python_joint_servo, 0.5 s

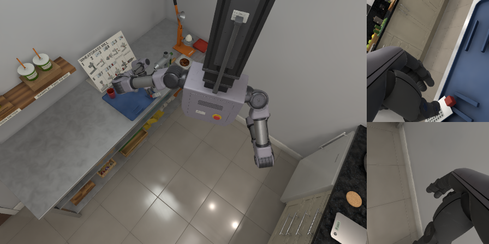R joints -48 26 128 0 -55 0, 201 -386 55, -15 -36 -92, 93 26 -25, 96, tips 15 -12 123, 26 105 124, 5 106 125, -16 106 122, -40 102 103. L joints -22 63 101 97 -93 -143, 232 460 87, 13 -23 -96, 80 60 -3, 26, tips 15 -27 124, 22 -68 125, 5 -68 125, -11 -40 66, -27 -38 60. Torso joints 689. Base. Camera -674 35 1475, 46 7 -88, 27 -96 7
right.servo_j([-0.838, 0.453, 2.235, -0.004, -0.959, 0.000])
right.gripper.move(0.096)
right.move_thumb(0.015, -0.012, 0.123)
right.move_index(0.026, 0.105, 0.124)
right.move_middle(0.005, 0.106, 0.125)
right.move_ring(-0.016, 0.106, 0.122)
right.move_little(-0.040, 0.102, 0.103)
left.servo_j([-0.385, 1.102, 1.757, 1.693, -1.616, -2.499])
left.gripper.move(0.026)
left.move_thumb(0.015, -0.027, 0.124)
left.move_index(0.022, -0.068, 0.125)
left.move_middle(0.005, -0.068, 0.125)
left.move_ring(-0.011, -0.040, 0.066)
left.move_little(-0.027, -0.038, 0.060)
torso.move(0.689)
base.move(0.000, 0.000, 0.000)

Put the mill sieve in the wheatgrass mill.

left.servo_j([-0.386, 1.103, 1.757, 1.693, -1.615, -2.499])
left.gripper.move(0.031)
left.move_thumb(0.015, -0.024, 0.125)
left.move_index(0.022, -0.070, 0.125)
left.move_middle(0.005, -0.070, 0.125)
left.move_ring(-0.011, -0.040, 0.067)
